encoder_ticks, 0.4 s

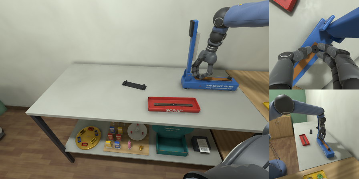R joints -16 112 3 98 -70 21 102, 599 -748 100, 3 5 -100, 100 7 3, 16, tips 0 -19 176, 15 20 178, -15 19 178. Torso joints 566. Camera 131 -45 591, 69 -32 -65, -42 -91 0
1864,3324,2082,3163,1247,2285,3203,16,0,-19,176,15,20,178,-15,19,178,566

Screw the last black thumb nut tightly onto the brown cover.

1871,3349,2046,3168,1287,2302,2931,31,0,-28,176,15,28,178,-15,26,178,566
